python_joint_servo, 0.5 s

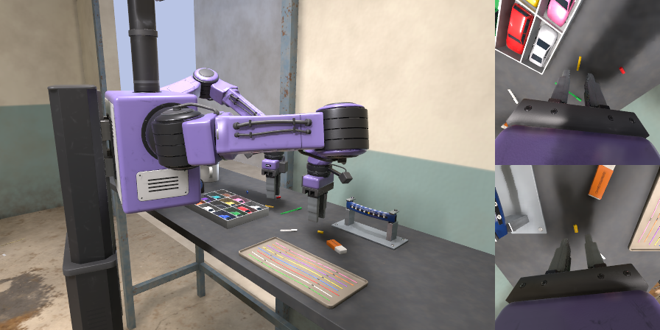R joints 97 37 72 103 -61 -90 -25, 483 -114 53, 0 0 -100, -90 -44 0, 30. L joints 115 30 52 107 -55 -72 36, 464 112 53, 0 0 -100, 77 64 0, 30. Torso joints 708. Base. Camera -86 -891 434, 40 88 -24, 91 -41 0
right.servo_j([1.686, 0.637, 1.263, 1.789, -1.063, -1.568, -0.434])
right.gripper.move(0.030)
left.servo_j([1.998, 0.529, 0.912, 1.868, -0.958, -1.257, 0.625])
left.gripper.move(0.030)
torso.move(0.708)
base.move(0.000, 0.000, 0.000)

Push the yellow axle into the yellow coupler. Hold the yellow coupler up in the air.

right.servo_j([1.672, 0.633, 1.256, 1.782, -1.083, -1.551, -0.442])
right.gripper.move(0.018)
left.servo_j([1.982, 0.522, 0.904, 1.860, -0.977, -1.239, 0.621])
left.gripper.move(0.015)
